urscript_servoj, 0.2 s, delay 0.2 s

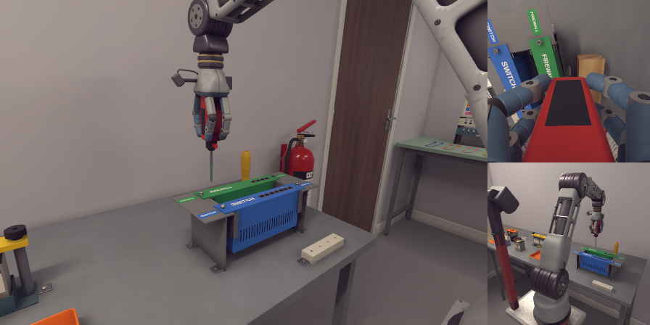R joints -6 27 81 -1 71 16, 891 62 268, 1 -1 -100, 99 -16 1, 35, tips 19 -25 146, 18 26 146, -18 26 146, -18 -25 146. Torso joints 379. Base. Camera 336 412 377, 74 -61 -27, -63 -78 3
servoj([-0.1088, 0.4726, 1.4123, -0.0123, 1.2474, 0.2769])
rq_move(184)
set_thumb([0.019, -0.025, 0.146])
set_index([0.018, 0.026, 0.146])
set_middle([-0.018, 0.026, 0.146])
set_ring([-0.018, -0.025, 0.146])
set_torso([0.379])
set_base([0.000, 0.000, 0.0000])

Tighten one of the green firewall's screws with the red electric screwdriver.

servoj([-0.1954, 0.3938, 1.4965, -0.0037, 1.2508, 0.3614])
rq_move(213)
set_thumb([0.019, -0.001, 0.137])
set_index([0.018, -0.008, 0.131])
set_middle([-0.018, -0.008, 0.131])
set_ring([-0.018, 0.008, 0.131])
set_base([0.000, 0.000, -0.0001])
